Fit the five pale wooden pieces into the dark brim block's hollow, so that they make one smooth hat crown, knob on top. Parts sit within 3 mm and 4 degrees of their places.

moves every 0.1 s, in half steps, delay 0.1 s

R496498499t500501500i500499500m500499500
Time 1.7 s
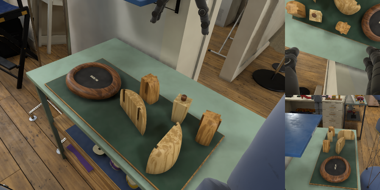C542 R534566416499600500411499545152t500408677i515590678m485590678e568464310

R489508492500498500500t500509500i500491500m500491500
R480524480500492500500t500512500i500488500m500488500
R464550465500476500500t500511499i500489499m500489499
R449572450500456500500t500508499i500490499m500490499
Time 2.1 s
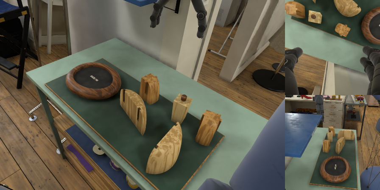C542 R531570413499600500409499541139t500418677i515580679m485580679e570465310

R437588438500442500500t500507500i500489500m500489500e521518501
R431594433500436500500t500506500i500488500m500488500e516516504
R429596430500432500500t500506500i500488500m500488500e513522513
R431598430500432500500t500507500i500488500m500488500e509526520
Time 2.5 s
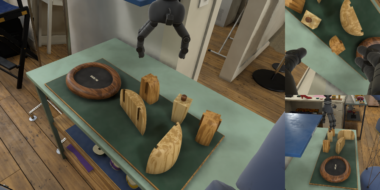C542 R518590399500600500400500498117t500427677i515566678m485566678e573468310

R434596433500436503500t500508500i500488500m500488500e503528525
R437590438500440503500t500508500i500488500m500488500e497528528
R447572448500456500500t500509500i500488500m500488500
R461550462500476500500t500509500i500495500m500495500
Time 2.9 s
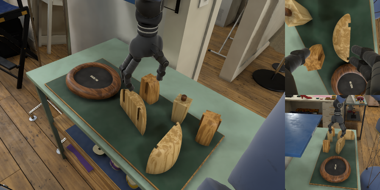C542 R504611386500600500412500453094t500436677i515552678m485552678e573472315

R477526478t500510500i500495500m500495500
Rt500510500i500496500m500496500
R497500497t500510500
Rt500502500i500497500m500497500
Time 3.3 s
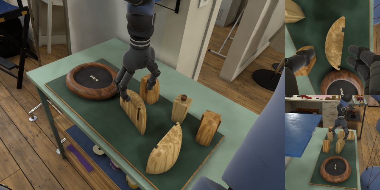C542 R501616382500600500415500447075t500448677i515546678m485546678e572475318

Rt500509499i500491499m500491499
Rt500502500i500498500m500498500
Rt500509499i500495499m500495499
R496496499t500499500i500504500m500504500
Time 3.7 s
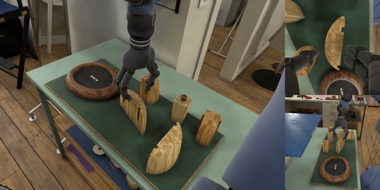C542 R500616382500600500415500448063t500455676i515540678m485540678e572476318

Rt500499500
hold
R497496500
hold
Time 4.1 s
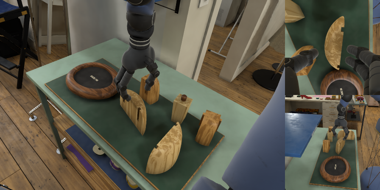C542 R500616382500600500415500448066t500455676i515543678m485543678e572475318

R497500500
R499514499
R499528499
R499536499500498500500
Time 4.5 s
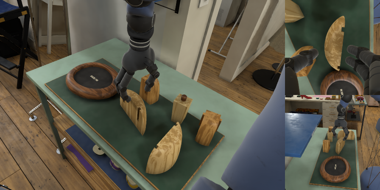C542 R500618382500600500415500448067t500454676i515544678m485544678e572476319

R499536499e503522517
R497536497500500500500e500522517
R496532499e503524517
R496532499e503526517
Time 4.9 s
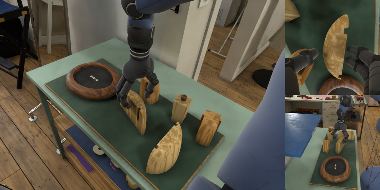C542 R500626382500600500415500447067t500454676i515544678m485544678e572481323

R499530499e502522516
R499518499
hold
hold
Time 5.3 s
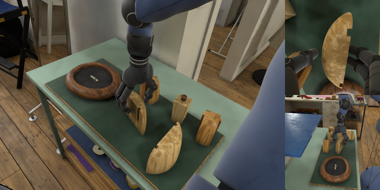C542 R500632382500600500415500447067t500454676i515544678m485544678e572485325

hold
Rt500505500i500496500m500496500
hold
Rt500505500i500495500m500495500
Rt500505500i500496500m500496500
